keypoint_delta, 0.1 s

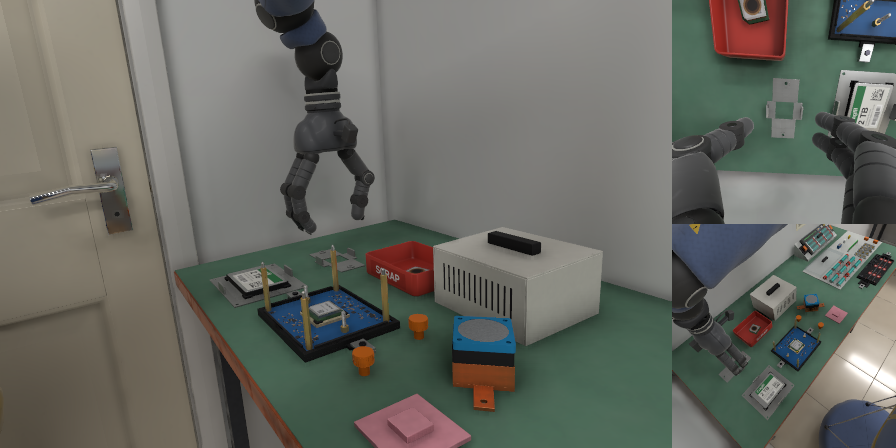R -23 192 800, 0 100 0, -87 0 -49, 80, tips 0 -52 177, 15 50 178, -15 51 178. Camera 277, -2 25 97, 100 8 0

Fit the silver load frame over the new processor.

R500509499497500498505500503t500499500i500501500m500500500
